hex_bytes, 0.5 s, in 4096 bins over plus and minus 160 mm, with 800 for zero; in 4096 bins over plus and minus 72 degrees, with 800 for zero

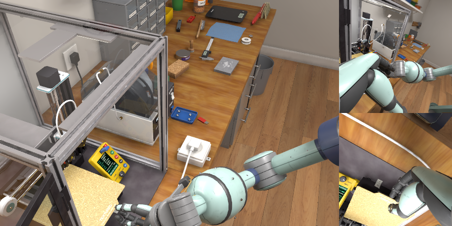R -121 719 434, -88 17 44, 11 98 -16, 11, tips 15 34 124, 23 60 125, 6 59 125, -10 41 66. L 24 509 186, 67 65 36, 46 2 -89, 96, tips 15 12 123, 21 -106 124, 4 -106 125, -13 -107 122. Camera 812, 0 66 75, 100 0 0

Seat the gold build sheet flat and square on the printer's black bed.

7D567988983B983B71FFF8028358018017BC8028007A6802800800800800800800800800800000800800800800800800800800800800800800
